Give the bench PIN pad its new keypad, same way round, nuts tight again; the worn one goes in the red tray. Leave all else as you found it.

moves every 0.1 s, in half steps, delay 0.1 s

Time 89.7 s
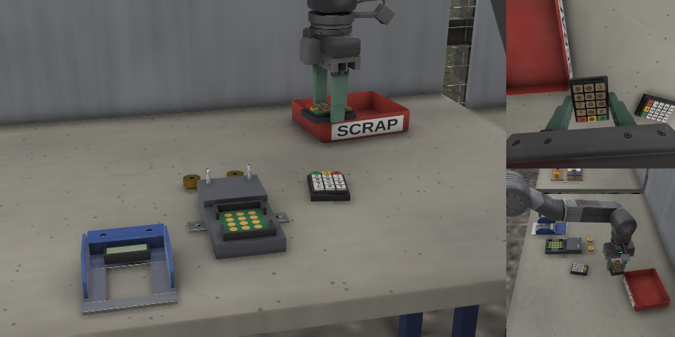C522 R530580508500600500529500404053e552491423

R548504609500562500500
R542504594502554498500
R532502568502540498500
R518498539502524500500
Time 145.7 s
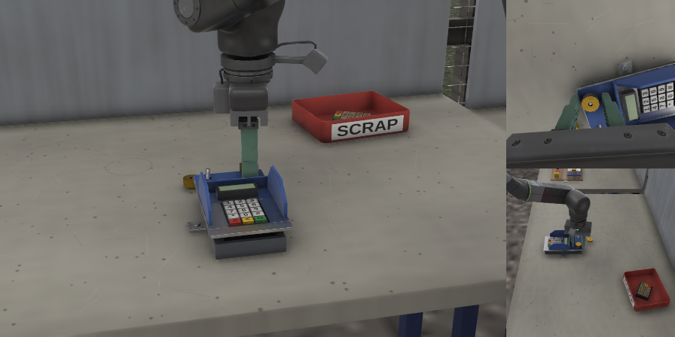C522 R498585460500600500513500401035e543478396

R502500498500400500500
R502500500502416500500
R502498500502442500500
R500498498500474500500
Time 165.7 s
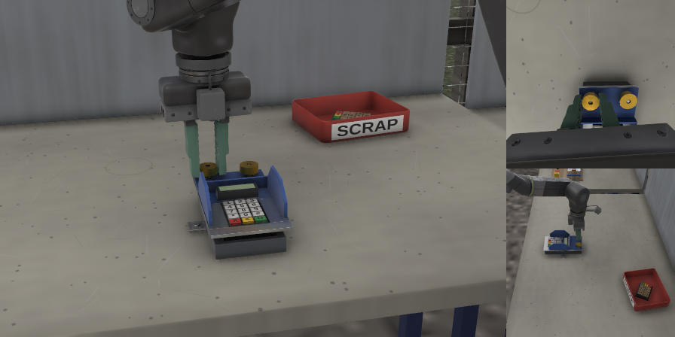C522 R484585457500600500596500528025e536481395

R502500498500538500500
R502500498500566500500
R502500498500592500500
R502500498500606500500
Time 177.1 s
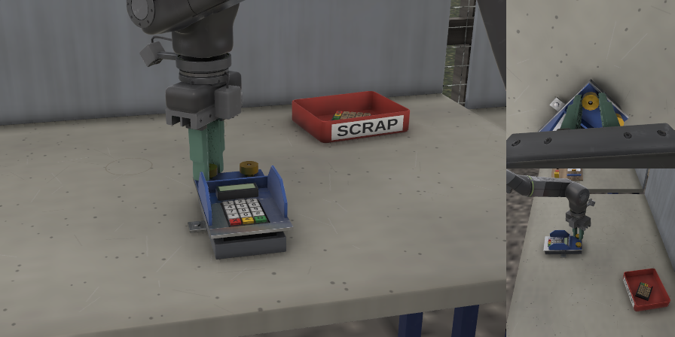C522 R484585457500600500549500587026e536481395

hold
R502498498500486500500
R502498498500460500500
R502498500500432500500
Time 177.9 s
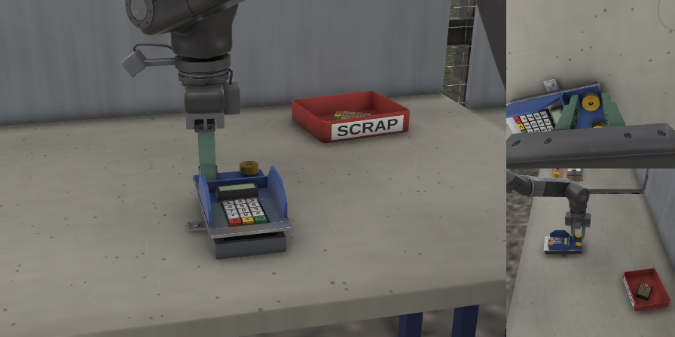C522 R484585457500600500483500598035e536481395

R502498498500390500500
R502500498500390500500
R502500500500390500500
R502498500500390500500
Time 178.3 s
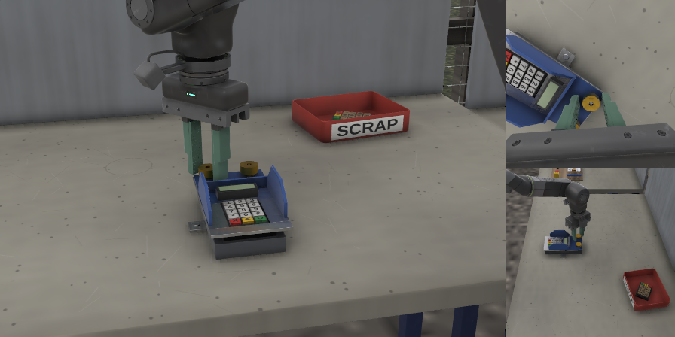C522 R484585457500600500415500553035e536481395

R502498498500388500500
R502498498500388500500
R500498498500390500500
R500498500500390500500
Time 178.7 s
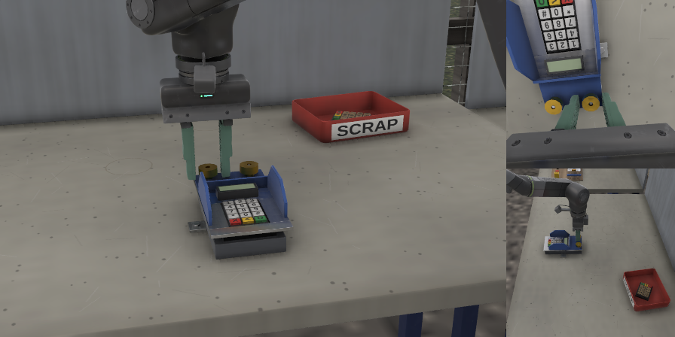C522 R484585457500600500404500472035e536481395

R502500500500390500500
R502500498500390500500
R502498498500388500500
R502498498500388500500
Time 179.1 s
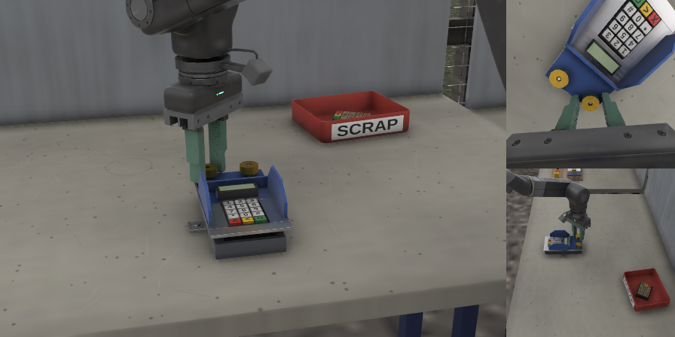C522 R484585457500600500456500410035e536481395

R502498498500390500500
R502498498500390500500
R500498500500390502500
R500498500500390502500
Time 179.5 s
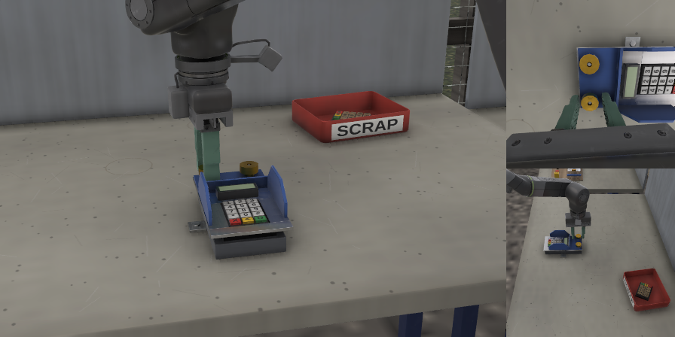C522 R484585457500600500528500404035e536481395

R502500498502388500500
R502498498502388500500
R502498498500390500500
R502498500500402500500
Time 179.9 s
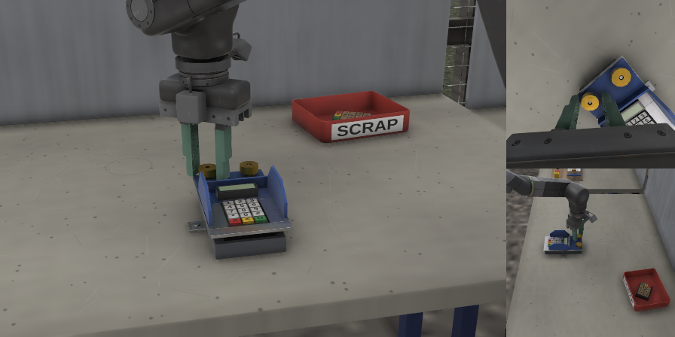C522 R484585457500600500594500467035e536481395

R502500500500420500500
R502498498500448500500
R500498498500478500500
hold
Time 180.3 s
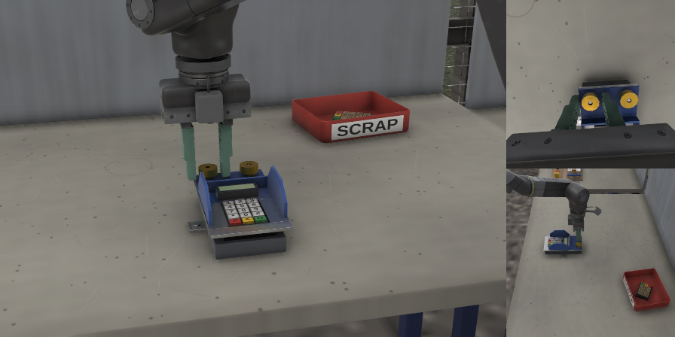C522 R484585457500600500597500526035e536481395

hold
hold
R502498498500500500466
hold
hold
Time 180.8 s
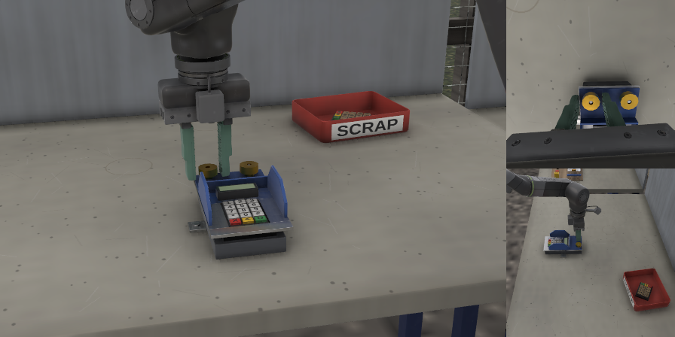C522 R484585457500600500596500528035e536481395

hold
hold
hold
R502500500500514500500
R502500500500538500500
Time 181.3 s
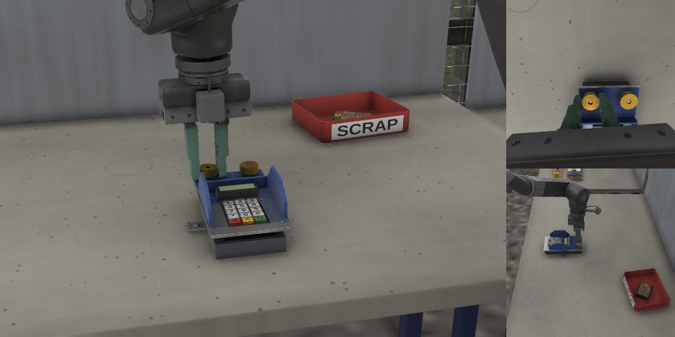C522 R484585457500600500596500527024e536481395

R502500500500566500500
R502500500500592500500
R502500500502606500500
R502500500502610500500
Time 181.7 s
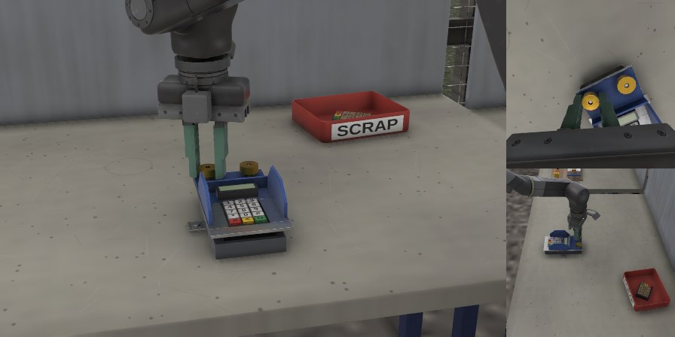C522 R484585457500600500596500471024e536481395

R502500498500610500500
R502500498500610502500
R502500498500612502500
R504500499500612500500
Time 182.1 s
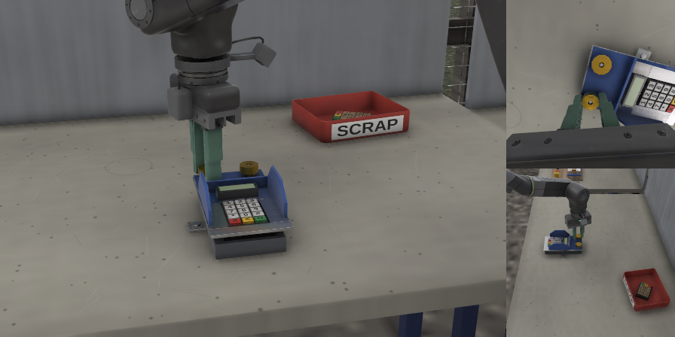C522 R484585457500600500552500415024e536481395

R504500499500610500500
R504500499500610500500
R505500497500612500500
R505500497500612500500
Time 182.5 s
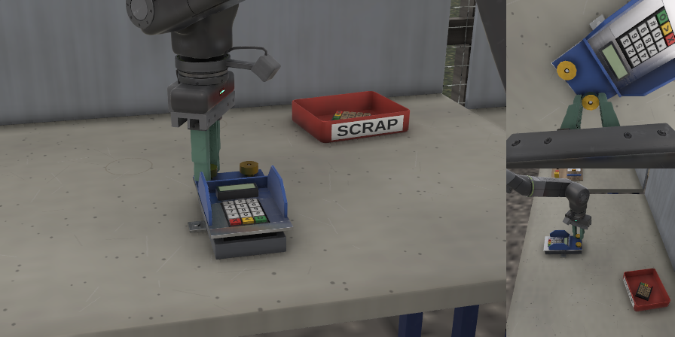C522 R484585458499600500471500404024e536481395

R505500497500610500500
R503500496498610500500
R503500496498610500500
R503500496498610500500
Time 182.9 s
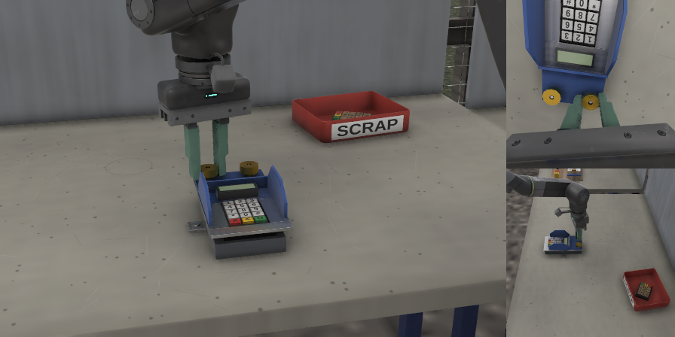C522 R484585458500600500406500467024e536481395

R503500496500612500500
R503500496500612500500
R501500496500610502500
R501500496500610502500
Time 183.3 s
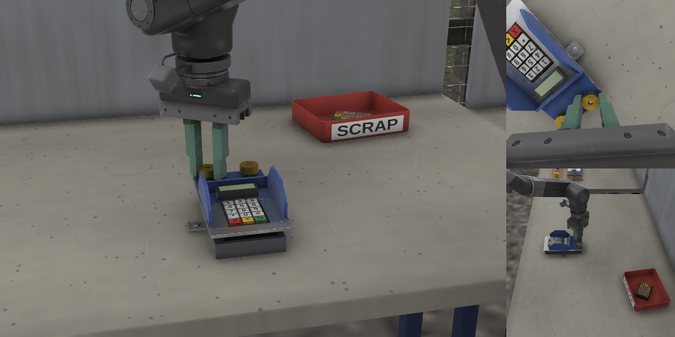C522 R484585458500600500413500548024e536481395

R501500496500610502500
R501500496500612502500
R501500496500612502500
R501500496500610500500
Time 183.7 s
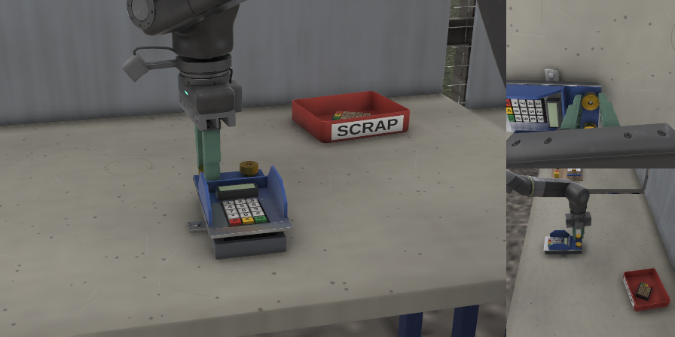C522 R484585458500600500478500597024e536481395

R500500498500598500500
R500500498500580500500
R500500498500552500500
R500500498500524500500
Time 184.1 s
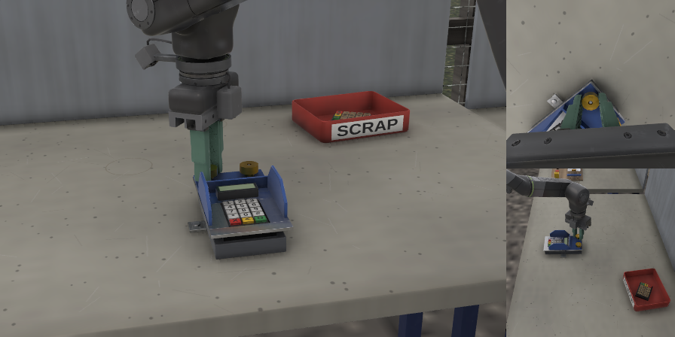C522 R484585457500600500543500590024e536481395

hold
hold
R500500498500498500510
hold
hold
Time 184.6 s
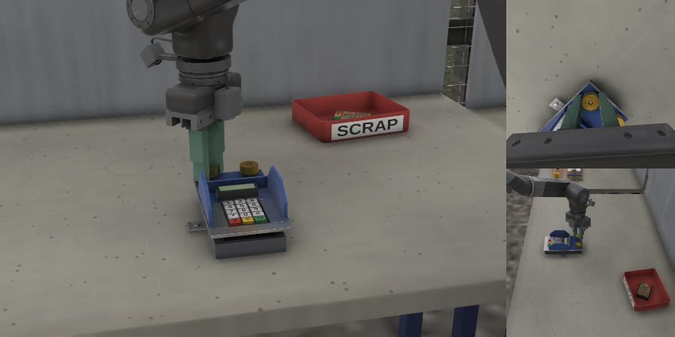C522 R484585457500600500548500588024e536481395

hold
hold
hold
R502498500500496502500
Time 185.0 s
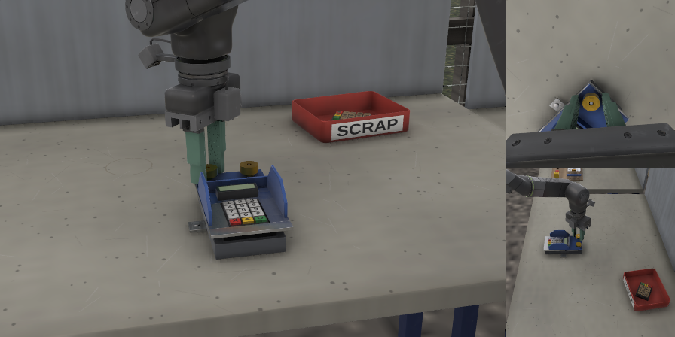C522 R484586457500600500548500588034e535481395

R502498500500472502500
R502498498500444500500
R500498498500416500500
R500498498500398500500
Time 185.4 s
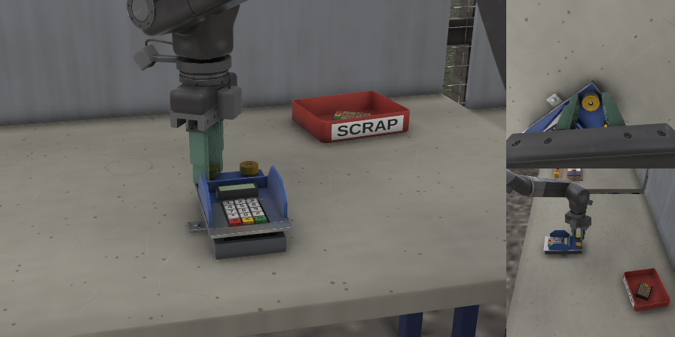C522 R484586457500600500528500596034e536481395

R502498498502392500500
R502498498502390500500
R502498500500388500500
R502500500500388500500
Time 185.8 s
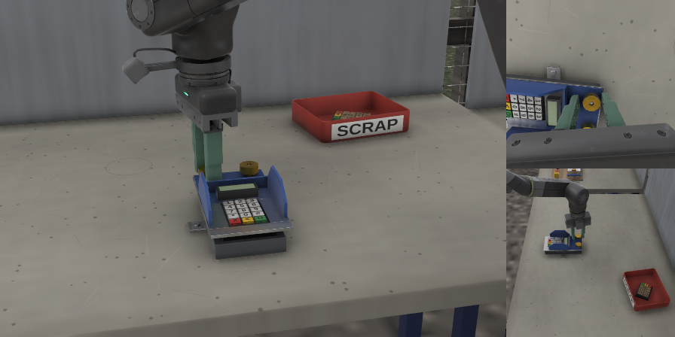C522 R484585457500600501451499587034e536481395

R502500500500390500500
R500498498500390500500
R500498498500390500500
R502498498500390500500
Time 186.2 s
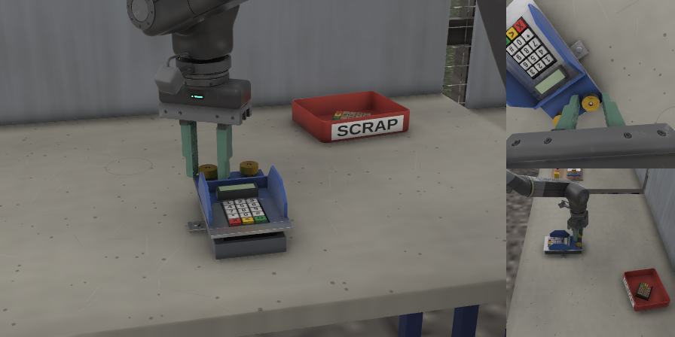C522 R484586457500600500402500521034e536481395

R502498498500388500500
R502498500500388500500
R502498500500390500500
R502500498500390500500
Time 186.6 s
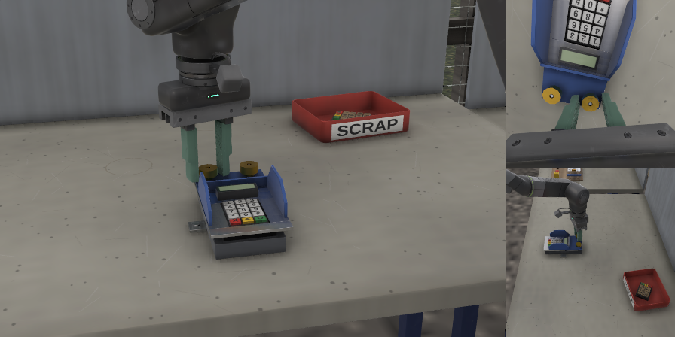C522 R484585457500600500419500441034e536481395

R502500498502390500500
R500498498502390500500
R500498498500388500500
R502498500500388500500
